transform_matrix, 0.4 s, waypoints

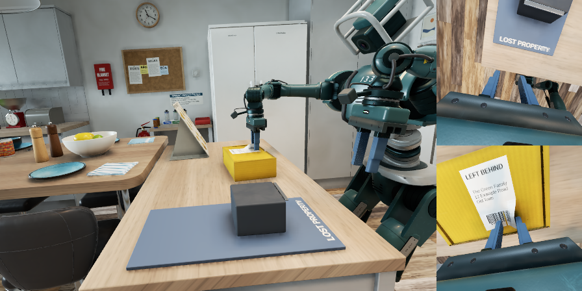R 473 -98 82, 2 1 -100, 10 -100 -1, 28. L 333 400 153, 18 0 -98, 0 -100 0, 40. Base. Camera 657 887 328, -3 -97 -23, -100 5 -6
right matrix: 0.995 0.097 0.022 0.473 0.097 -0.995 0.010 -0.098 0.023 -0.008 -1.000 0.082; gripper: 0.028
left matrix: 0.985 0.000 0.175 0.333 -0.001 -1.000 0.003 0.400 0.175 -0.003 -0.985 0.153; gripper: 0.040
base: 0.000 0.000 0.000

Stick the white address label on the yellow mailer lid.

right matrix: 0.995 0.099 0.010 0.477 0.099 -0.995 0.005 -0.120 0.010 -0.004 -1.000 0.102
left matrix: 0.985 0.000 0.173 0.334 -0.001 -1.000 0.003 0.400 0.173 -0.003 -0.985 0.153
